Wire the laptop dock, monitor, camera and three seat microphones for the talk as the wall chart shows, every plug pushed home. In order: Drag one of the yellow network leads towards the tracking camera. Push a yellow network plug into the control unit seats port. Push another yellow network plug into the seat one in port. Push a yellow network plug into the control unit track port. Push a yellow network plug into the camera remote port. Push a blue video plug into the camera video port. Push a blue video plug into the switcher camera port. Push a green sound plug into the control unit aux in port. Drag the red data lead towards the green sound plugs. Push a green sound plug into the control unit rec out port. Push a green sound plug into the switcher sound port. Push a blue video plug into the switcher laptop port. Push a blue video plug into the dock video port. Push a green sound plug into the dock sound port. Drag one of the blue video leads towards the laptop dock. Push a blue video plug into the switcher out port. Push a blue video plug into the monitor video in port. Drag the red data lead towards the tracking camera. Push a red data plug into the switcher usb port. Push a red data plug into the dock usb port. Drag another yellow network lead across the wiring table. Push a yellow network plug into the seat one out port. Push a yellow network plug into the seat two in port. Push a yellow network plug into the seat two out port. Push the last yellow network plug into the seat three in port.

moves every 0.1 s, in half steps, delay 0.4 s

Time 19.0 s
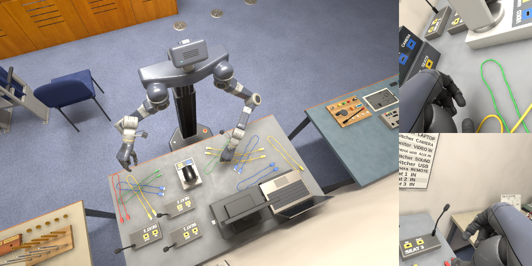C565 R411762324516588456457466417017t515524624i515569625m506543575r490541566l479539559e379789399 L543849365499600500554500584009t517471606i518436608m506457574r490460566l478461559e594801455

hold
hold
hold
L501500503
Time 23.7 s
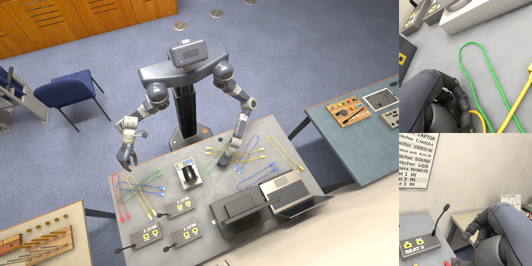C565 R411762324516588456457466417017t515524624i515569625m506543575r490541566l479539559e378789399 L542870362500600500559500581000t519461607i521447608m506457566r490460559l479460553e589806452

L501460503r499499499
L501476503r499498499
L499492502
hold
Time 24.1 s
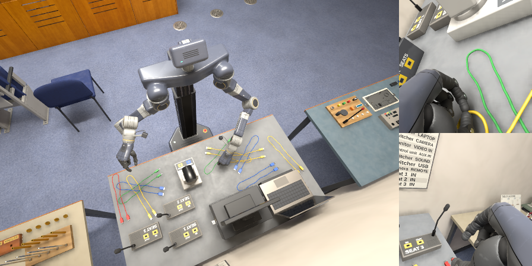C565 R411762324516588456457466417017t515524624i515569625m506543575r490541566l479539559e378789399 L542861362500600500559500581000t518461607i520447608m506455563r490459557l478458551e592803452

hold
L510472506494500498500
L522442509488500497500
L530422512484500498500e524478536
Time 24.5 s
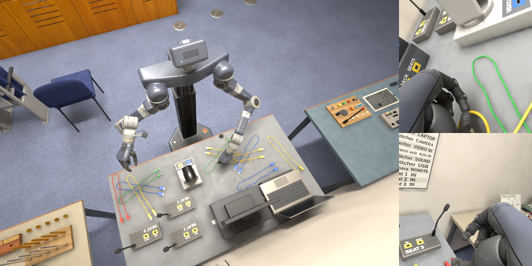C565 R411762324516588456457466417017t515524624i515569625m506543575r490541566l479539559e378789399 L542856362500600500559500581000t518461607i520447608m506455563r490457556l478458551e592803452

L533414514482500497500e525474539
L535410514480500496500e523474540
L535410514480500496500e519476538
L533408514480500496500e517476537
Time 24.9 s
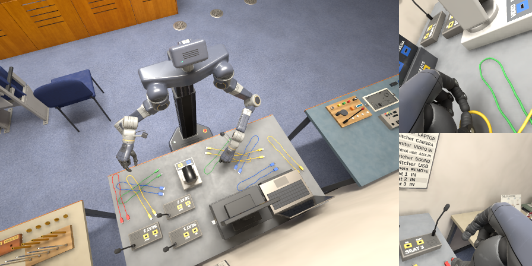C565 R411762324516588456457466417017t515524624i515569625m506543575r490541566l479539559e378789399 L545848363501600494559504581000t518461607i520447608m506455563r490457556l478458551e594801454

L534408512480500496500e516476535
L535410514480500496500e514476534
L535410514480500496500e512476533
L535410514480500496500e511476531
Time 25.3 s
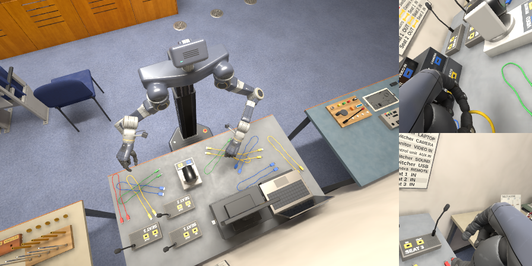C565 R412762324516588456457466417017t515524624i515569625m506543575r490541566l479539559e379789399 L552829365504598479559514579000t518461607i520447608m506455563r490457556l478458551e599796463

L534410512480500496500e510476528
L534410512480500496500e509478525
L533410514480500496500e507480525
L535410514480500496500e506482522
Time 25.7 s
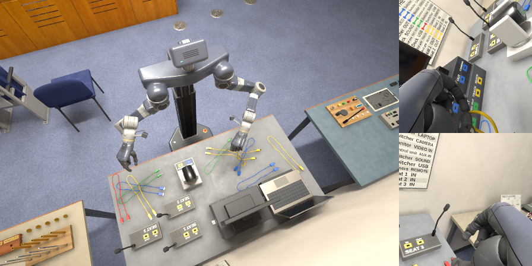C565 R412762324516588456457466417017t515524624i515569625m506543575r490541566l479539559e379789399 L561806367508592463560526576000t518461607i520447608m506455563r490457556l478458551e602789473

L536410513480500496500e505482519
L534410512480500496500e505482513
L534412512480500496500e505486513
L533412514480500496500e505486509
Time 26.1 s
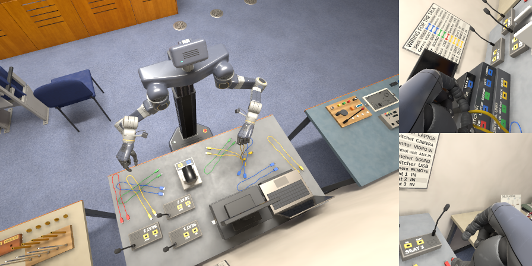C565 R412762324516588456457466417017t515524624i515569625m506543575r490541566l479539559e379789399 L568789369510586451561534572000t518461607i520447608m506455563r490457556l478458551e604786477

L533414514480500496500e504486506
L528428511482500497500e503488503
L520446508486500497500e504490502
L511472505
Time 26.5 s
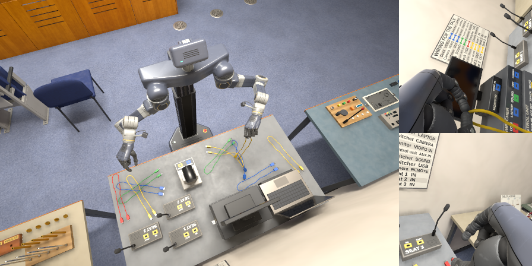C565 R412762324516588456457466417017t515524624i515569625m506543575r490541566l479539559e379789399 L575769370512578438562542566000t518461607i520447608m506455563r490457556l478458551e605782480

hold
hold
hold
hold
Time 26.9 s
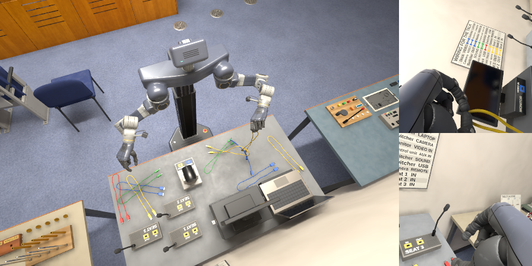C565 R412762324516588456457466417017t515524624i515569625m506543575r490541566l479539559e379789399 L581755372514570430563548561000t518461607i520447608m506455563r490457556l478458551e606779481

L498498504
hold
L498498504
hold
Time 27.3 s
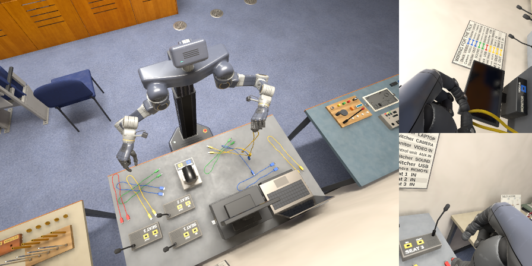C565 R412762324516588456457466417017t515524624i515569625m506543575r490541566l479539559e379789399 L581755372514570430563548561000t518461607i520447608m506455563r490457556l478458551e606778481

hold
hold
hold
hold
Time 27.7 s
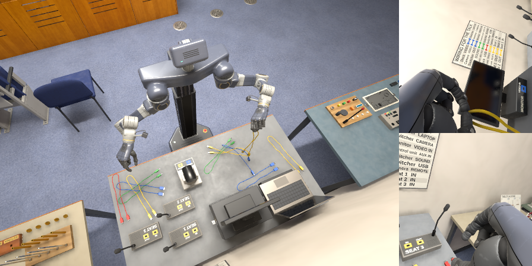C565 R412762324516588456457466417017t515524624i515569625m506543575r490541566l479539559e379789399 L581755372514570430563548561000t518461607i520447608m506455563r490457556l478458551e606778481

hold
hold
hold
hold
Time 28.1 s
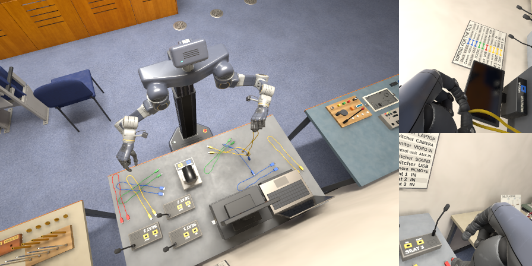C565 R412762324516588456457466417017t515524624i515569625m506543575r490541566l479539559e379789399 L581755372514570430563548561000t518461607i520447608m506455563r490457556l478458551e606778481

hold
hold
hold
hold
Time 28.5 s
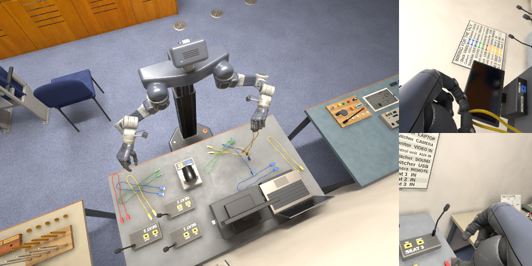C565 R412762324516588456457466417017t515524624i515569625m506543575r490541566l479539559e379789399 L581755372514570430563548561000t518461607i520447608m506455563r490457556l478458551e606778481

hold
hold
hold
hold
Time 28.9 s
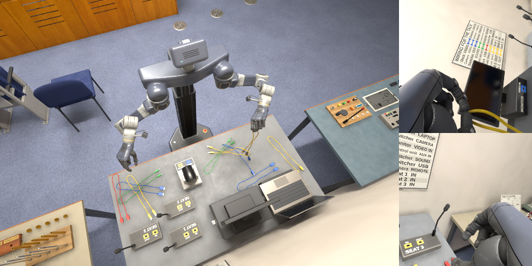C565 R412762324516588456457466417017t515524624i515569625m506543575r490541566l479539559e379789399 L581755372514570430563548561000t518461607i520447608m506455563r490457556l478458551e606778481

hold
hold
L461538510
L430564517
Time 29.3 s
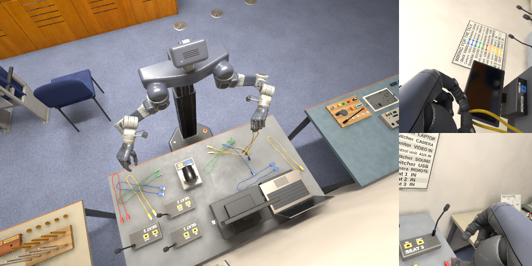C565 R412762324516588456457466417017t515524624i515569625m506543575r490541566l479539559e379789399 L581755372514570430563548561000t518461607i520447608m506455563r490457556l478458551e606778481

L445512514
L491456505e518462488
L573488487e502498494
L634538475e484542498
L605494483499500502500e503502488
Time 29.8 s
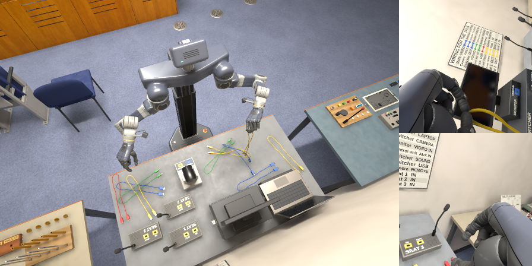C565 R412762324516588456457466417017t515524624i515569625m506543575r490541566l479539559e379789399 L573762373514570430563548561000t518461607i520447608m506455563r490457556l478458551e603784483

L527428498e527446483
L426478517e507478509
L362562530e477536529
L392530527e489516515
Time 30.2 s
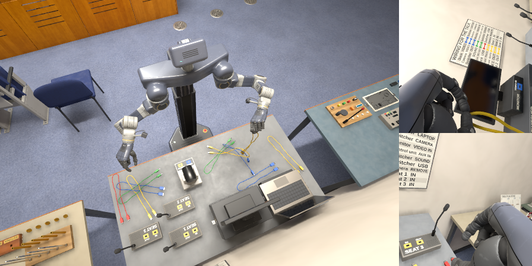C565 R411762324516588456457466417017t515524624i515569625m506543575r490541566l479539559e379789399 L586762371514570430563548561000t518461607i520447608m506455563r490457556l478458551e603784482

L470464509e515472491
L571490486e502502490
L634540473e483544493
L605494483e503500488
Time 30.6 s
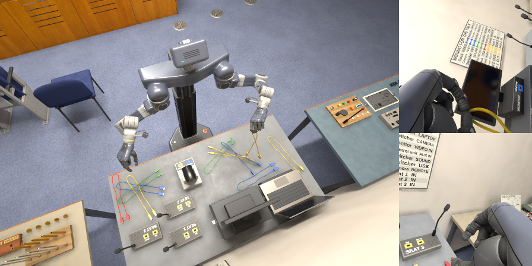C565 R412762324516588456457466417017t515524624i515569625m506543575r490541566l479539559e379789399 L576761373514570430563548561000t518461607i520447608m506455563r490457556l478458551e604782483

L533422498e527440481
L462438513e519452495
L426500517e500498511
L445520514e494512510
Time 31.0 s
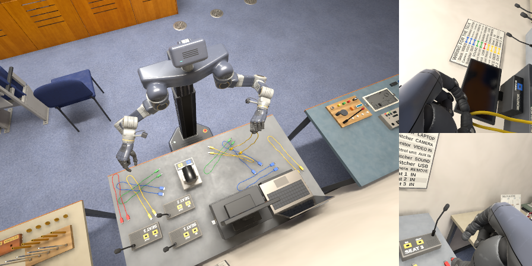C565 R411762324516588456457466417017t515524624i515569625m506543575r490541566l479539559e379789399 L585762371514570430563548561000t518461607i520447608m506455563r490457556l478458551e603784482

L481508505e498506506
hold
hold
hold
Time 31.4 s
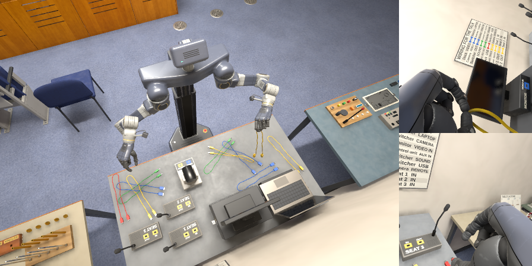C565 R412762324516588456457466417017t515524624i515569625m506543575r490541566l479539559e379789399 L583754372514570430563548561000t518461607i520447608m506455563r490457556l478458551e606777481

hold
hold
hold
L501500503
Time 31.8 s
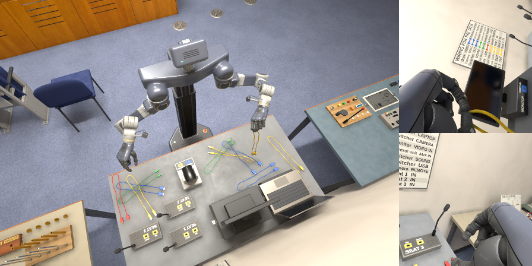C565 R412762324516588456457466417017t515524624i515569625m506543575r490541566l479539559e379789399 L581755372514570430563548561000t518461607i520447608m506455563r490457556l478458551e606778482

hold
hold
hold
hold
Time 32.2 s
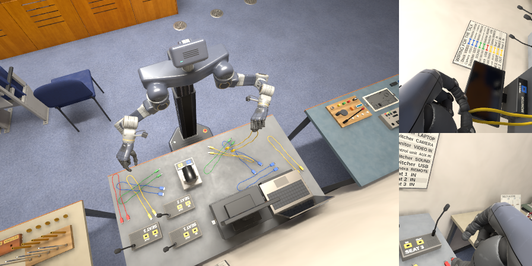C565 R411762324516588456457466417017t515524624i515569625m506543575r490541566l479539559e379789399 L581755372514570430563548561000t518461607i520447608m506455563r490457556l478458551e606778482

hold
hold
hold
hold
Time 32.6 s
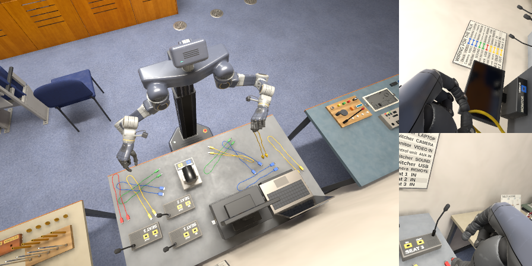C565 R412762324516588456457466417017t515524624i515569625m506543575r490541566l479539559e379789399 L581755372514570430563548561000t518461607i520447608m506455563r490457556l478458551e606778482

hold
hold
hold
hold
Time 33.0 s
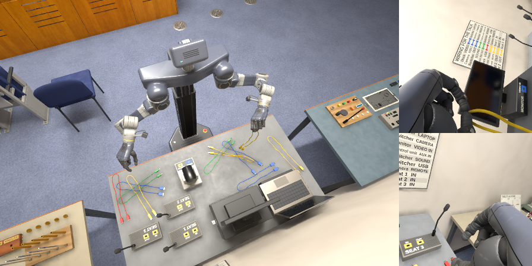C565 R412762324516588456457466417017t515524624i515569625m506543575r490541566l479539559e379789399 L581755372514570430563548561000t518461607i520447608m506455563r490457556l478458551e606778482

hold
hold
hold
hold
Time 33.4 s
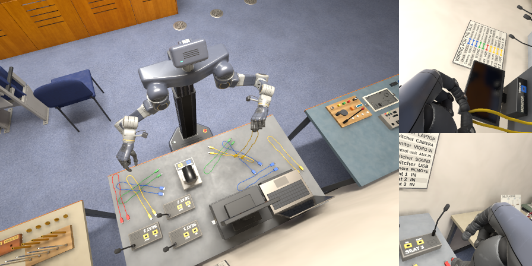C565 R412762324516588456457466417017t515524624i515569625m506543575r490541566l479539559e379789399 L581755372514570430563548561000t518461607i520447608m506455563r490457556l478458551e606778482

hold
hold
hold
hold
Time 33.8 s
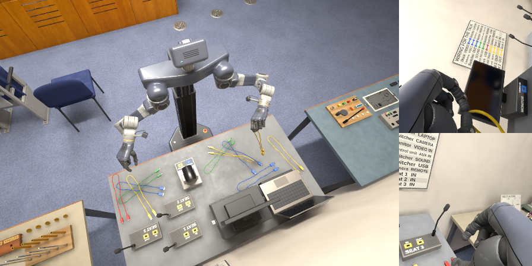C565 R412762324516588456457466417017t515524624i515569625m506543575r490541566l479539559e379789399 L581755372514570430563548561000t518461607i520447608m506455563r490457556l478458551e606778482

hold
hold
hold
hold
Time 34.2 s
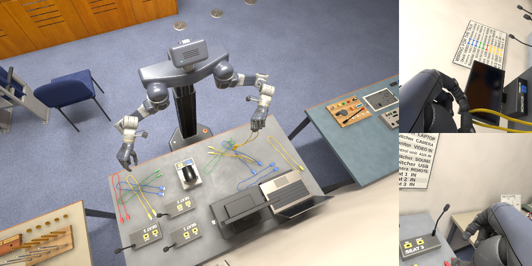C565 R412762324516588456457466417017t515524624i515569625m506543575r490541566l479539559e379789399 L581755372514570430563548561000t518461607i520447608m506455563r490457556l478458551e606778482

hold
L486504488500508494500
L471508471501518487500
L461512458501524481500
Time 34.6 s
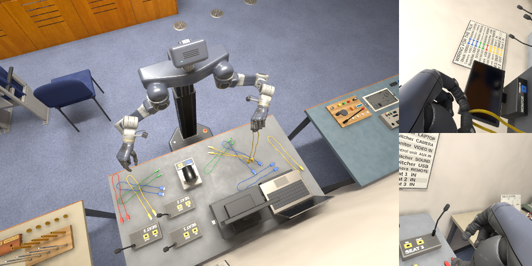C565 R412762324516588456457466417017t515524624i515569625m506543575r490541566l479539559e379789399 L581755372514570430563548561000t518461607i520447608m506455563r490457556l478458551e606778482

L456512449501528477500e514480434
L454512449501530477500e512478434
L453514450501530477500e507476430
L453514450501530477500e503478425
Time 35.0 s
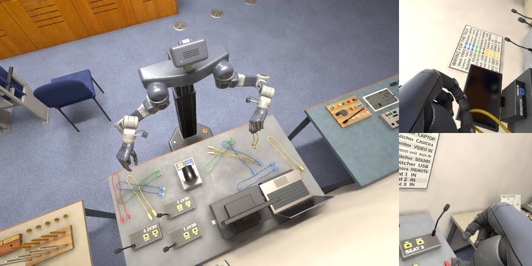C565 R412762324516588456457466417017t515524624i515569625m506543575r490541566l479539559e379789399 L578756369513570429569545557000t518461607i520447608m506455563r490457556l478458551e607777477

L452514448501530477500e499478424
L452514448501530477500e493476422
L453514450501530477500e489474422
L453512450501530477500
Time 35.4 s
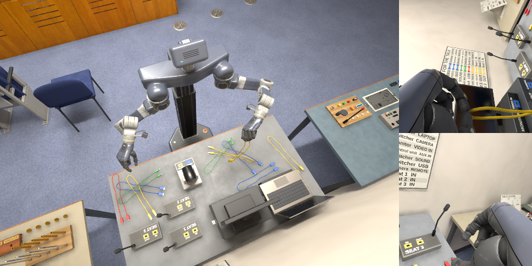C565 R412762324516588456457466417017t515524624i515569625m506543575r490541566l479539559e379789399 L568759357509569428586531540000t518461607i520447608m506455563r490457556l478458551e609773463

L453512450501530477500
L454512449501528477500
L454514449501528477500
L453516452501530477500e463466426
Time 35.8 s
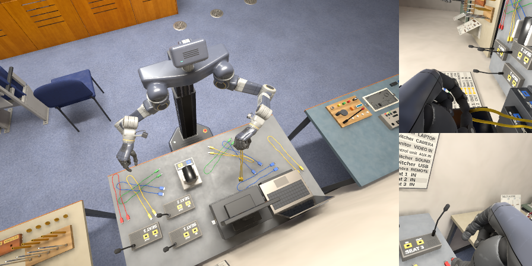C565 R412762324516588456457466417017t515524624i515569625m506543575r490541566l479539559e379789399 L558763345505568427597514519000t518461607i520447608m506455563r490457556l478458551e608767446

L450522458503530477500
L447538476508526480500
L444556501513522484500
L453568530516514492500
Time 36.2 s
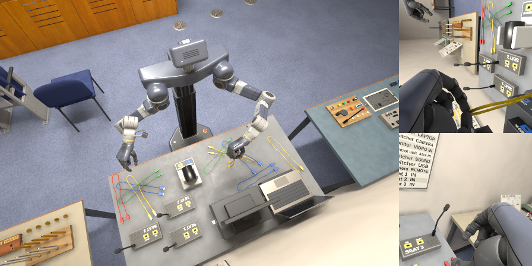C565 R412762324516588456457466417017t515524624i515569625m506543575r490541566l479539559e378789399 L547766333501569427600496497000t518461607i520447608m506455563r490457556l478458551e602762429

L463576554519506497500e500528504
L467578564520502499500e507528514
L466576566521500502500e508530516
L466576566521500502500
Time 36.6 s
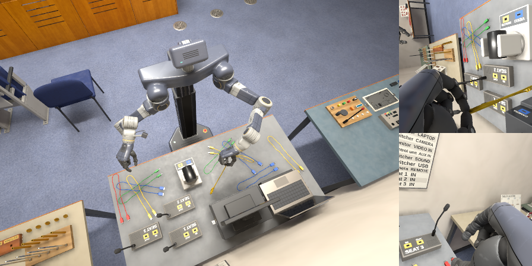C565 R411762324516588456457466417017t515524624i515569625m506543575r490541566l479539559e378789399 L535775328497573432596482476000t518461607i520447608m506455563r490457556l478458551e594758416

L465576564521502502500
L465578564521502502500
L465578564521500502500e499534513
L466578566522500500500e498528510
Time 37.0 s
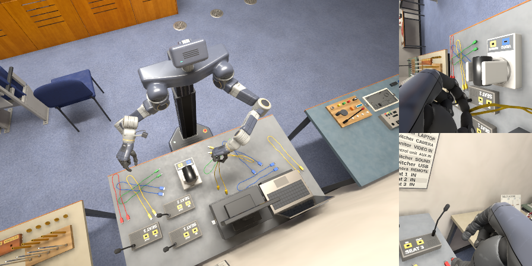C565 R412762324516588456457466417017t515524624i515569625m506543575r490541566l479539559e378789399 L527792340496582444595485471000t518461607i520447608m506455563r490457556l478458551e595764419

L467576564520500499500
L465576564520500499500
L465576564522502500500
L464578565522502498500e487530501
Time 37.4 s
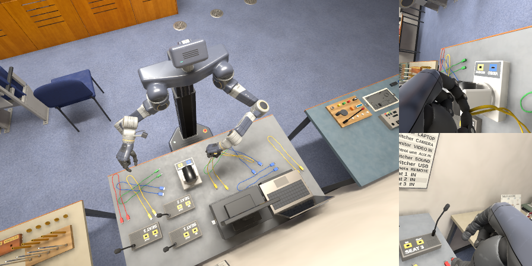C565 R411762324516588456457466417017t515524624i515569625m506543575r490541566l479539559e378789399 L519810354495590457595491469000t518461607i520447608m506455563r490457556l478458551e595773421

L464576565521500496500
L464576565521500496500
L463576565523500497500
L463576563521500496500e475536498
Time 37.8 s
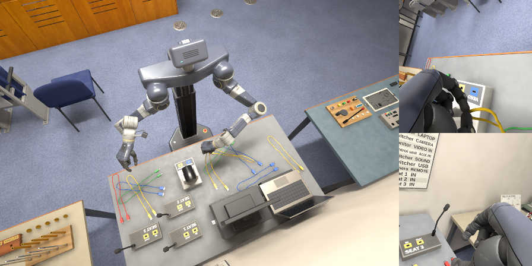C565 R411762324516588456457466417017t515524624i515569625m506543575r490541566l479539559e378789399 L511827368495596472594495467000t518461607i520447608m506455563r490457556l478458551e593781423

L466578562519500497500e475534498
L471584555514500497500e474538505
L477586545509500499500e474540511
L485574531504500500500e479534513
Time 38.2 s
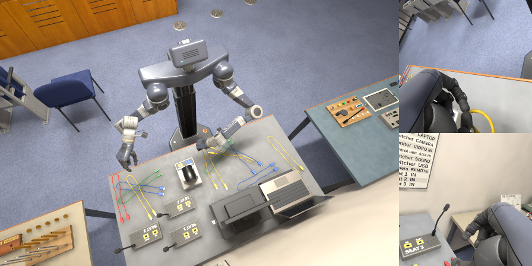C565 R411762324516588456457466417017t515524624i515569625m506543575r490541566l479539559e378789399 L503844382498599488594498466000t518461607i520447608m506455563r490457556l478458551e589788423

L492556518e485526511
L498530510e493514506
Le499504502
hold
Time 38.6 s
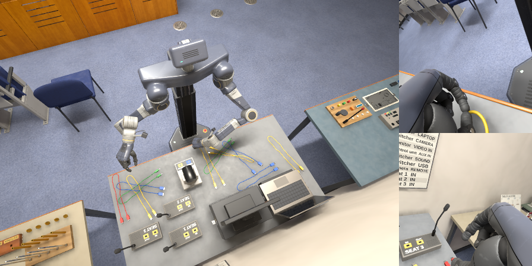C565 R411762324516588456457466417017t515524624i515569625m506543575r490541566l479539559e378789399 L497862394500600499594500466000t518461607i520447608m506455563r490457556l478458551e583796424

hold
hold
hold
L502500501
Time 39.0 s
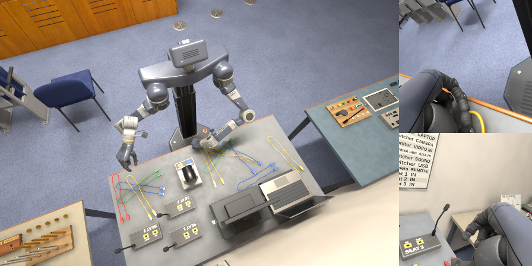C565 R411762324516588456457466417017t515524624i515569625m506543575r490541566l479539559e378789399 L496870397500600500594500466000t518461607i520447608m506455563r490457556l478458551e581800425

hold
L502498501
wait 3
Lt500493495i500507495m500500501r500500501
Lt499501498i499497498m500501505r501502503l500501501
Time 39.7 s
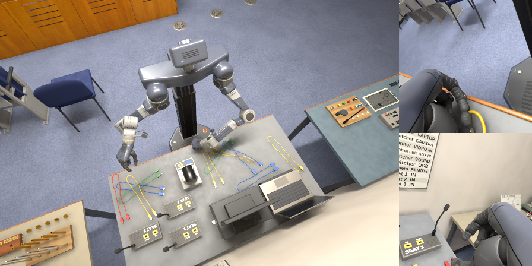C565 R411762324516588456457466417017t515524624i515569625m506543575r490541566l479539559e378789399 L496870396500600500594500466000t518461607i520447608m506455563r490457556l478458551e581800425

Lt499511501i497487500m500500506r500501505l501501504
Lt500515501i498484500m500501506r500502505l501502505
L501500503t500514502i498486501r500501504l500501504
Lt500507500i499494500m500501505r500500502
Lt500502499m500500504r500500502l500500502
Lr500500502
